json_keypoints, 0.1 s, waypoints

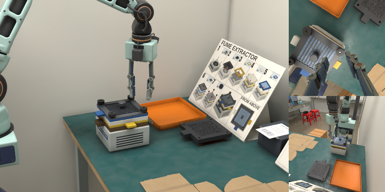R 535 9 201, 0 1 -100, 76 -65 -1, 46. Base. Camera -48 -1366 806, 37 85 -38, 92 -39 1
{"arm": {"points": [535.6, 7.9, 320.7, 510.1, 30.3, 200.9, 560.5, -12.7, 200.5]}, "base": [0.0, 0.0, 0.000]}

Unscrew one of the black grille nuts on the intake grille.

{"arm": {"points": [538.9, 6.3, 316.7, 525.0, 37.3, 197.0, 553.0, -22.8, 196.5]}, "base": [-0.8, -1.0, 0.000]}
